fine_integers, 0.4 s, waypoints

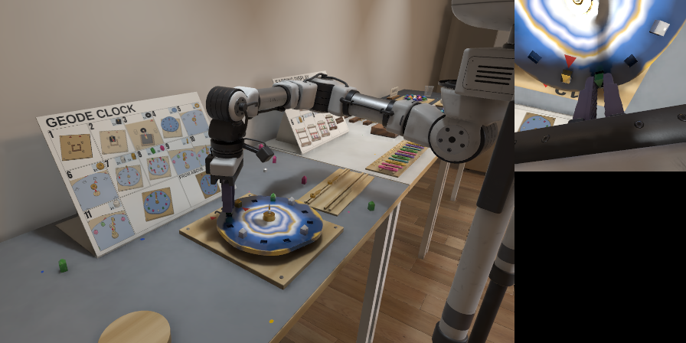R 534 402 71, 1 0 -100, -67 74 -1, 11. Base. Camera -14 777 426, 71 -59 -38, -64 -77 1
53350,40243,7076,-11318,29238,-71,1069,0,0,0

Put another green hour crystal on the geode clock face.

53364,40245,6000,-11317,29232,-71,0,-13,-1,0
